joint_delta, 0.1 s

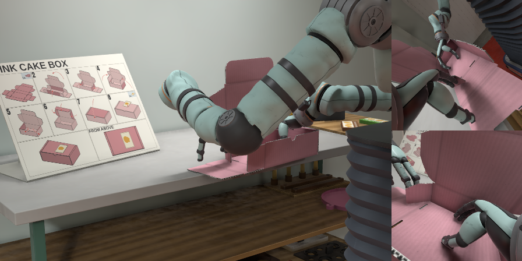R joints 48 21 -64 98 27 -64 105, 453 100 18, 0 51 -86, 99 14 9, 48, tips 14 9 105, 18 69 106, 3 70 105. L joints 20 43 -4 96 112 -99 -39, 450 280 38, 11 -7 -99, -12 99 -9, 71, tips 12 3 104, 17 -81 106, 3 -81 105. Torso joints 236. Base. Camera -719 1144 385, 81 -56 -20, -57 -82 -2

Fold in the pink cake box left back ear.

R496497496489490510499501t493498500i500500500m499498500 L511492458578404510580501t500500500i500499500m500500500
